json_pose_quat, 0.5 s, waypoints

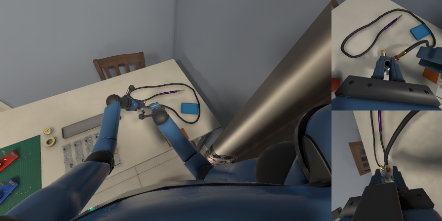R 594 -62 165, 73 6 -68, -67 -16 -73, 35. L 656 12 149, 36 -54 -76, -83 -56 0, 17. Camera 97 -16 941, 51 -12 -85, -23 -97 0
{"right": {"position": [0.594, -0.062, 0.165], "rotation": [0.279, -0.706, 0.585, -0.284], "gripper": 0.035}, "left": {"position": [0.656, 0.012, 0.149], "rotation": [0.162, 0.829, -0.441, 0.304], "gripper": 0.017}}

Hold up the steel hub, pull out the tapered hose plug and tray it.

{"right": {"position": [0.596, -0.051, 0.160], "rotation": [0.293, -0.717, 0.561, -0.291]}, "left": {"position": [0.657, 0.012, 0.153], "rotation": [0.165, 0.828, -0.439, 0.308], "gripper": 0.000}}
